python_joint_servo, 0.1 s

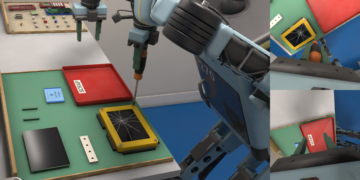R joints 106 72 -61 118 -85 108 -44, 418 -374 165, -2 -1 -100, -100 0 2, 56. L joints 145 -5 -94 100 116 -80 57, 327 -109 194, -1 0 -100, -70 -71 1, 29. Torso joints 386. Base. Camera 758 813 708, -36 -78 -52, -93 35 13
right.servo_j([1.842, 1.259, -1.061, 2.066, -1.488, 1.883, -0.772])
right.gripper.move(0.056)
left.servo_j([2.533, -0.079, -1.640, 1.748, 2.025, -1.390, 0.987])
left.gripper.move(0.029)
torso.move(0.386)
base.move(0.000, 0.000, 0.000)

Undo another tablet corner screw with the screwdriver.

right.servo_j([1.841, 1.260, -1.061, 2.066, -1.490, 1.881, -0.773])
left.servo_j([2.607, -0.085, -1.707, 1.754, 2.094, -1.315, 1.473])
left.gripper.move(0.000)
